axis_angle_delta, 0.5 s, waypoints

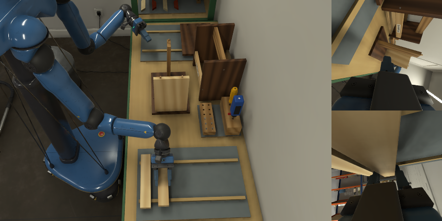R 528 -510 54, 1 -71 -71, 100 1 0, 45. L 459 319 144, 59 -73 -35, 22 -27 94, 0. Base. Camera 526 -1026 1278, 1 59 -80, 100 -2 0

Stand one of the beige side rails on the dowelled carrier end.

right position: 6.9 9.6 14.8; rotation: 0.09 -0.99 -0.07 27.3; gripper: 3.5
left position: 0.0 0.0 0.0
base: 0.0 0.0 0.0
